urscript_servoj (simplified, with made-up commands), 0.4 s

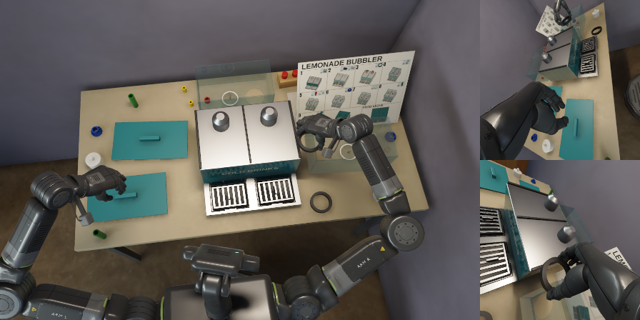R joints 144 63 -113 84 121 -69 -24, 577 -347 218, -2 1 -100, 74 67 -1, 71, tips 13 4 126, 20 90 128, 4 89 126, -13 88 122, -28 90 109. L joints 151 67 -96 104 124 -86 -11, 441 272 301, -4 5 -100, -57 82 7, 17, tips 15 -31 125, 20 -63 125, 4 -63 125, -12 -63 122, -28 -65 109. Torso joints 112. Base. Camera 98 -47 1343, 36 -5 -93, -12 -99 1
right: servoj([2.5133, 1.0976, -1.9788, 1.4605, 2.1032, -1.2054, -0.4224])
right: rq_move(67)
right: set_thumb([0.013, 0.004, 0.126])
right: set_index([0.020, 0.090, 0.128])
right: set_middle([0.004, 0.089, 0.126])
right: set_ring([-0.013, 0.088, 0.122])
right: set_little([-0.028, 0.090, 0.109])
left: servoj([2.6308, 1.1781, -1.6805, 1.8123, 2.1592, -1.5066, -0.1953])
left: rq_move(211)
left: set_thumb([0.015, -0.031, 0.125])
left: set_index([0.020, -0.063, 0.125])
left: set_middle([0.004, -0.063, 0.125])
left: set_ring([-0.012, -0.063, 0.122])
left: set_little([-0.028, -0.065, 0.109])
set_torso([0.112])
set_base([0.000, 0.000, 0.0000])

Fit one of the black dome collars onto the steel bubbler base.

right: servoj([2.5109, 0.8267, -2.0101, 1.3029, 2.0604, -1.1072, -0.1214])
right: rq_move(105)
right: set_thumb([0.014, 0.051, 0.120])
right: set_index([0.020, 0.070, 0.128])
right: set_middle([0.005, 0.062, 0.119])
right: set_ring([-0.012, 0.088, 0.122])
left: servoj([2.6333, 1.1784, -1.6791, 1.8119, 2.1607, -1.5083, -0.1944])
left: set_ring([-0.012, -0.064, 0.122])
set_base([0.000, 0.000, -0.0002])
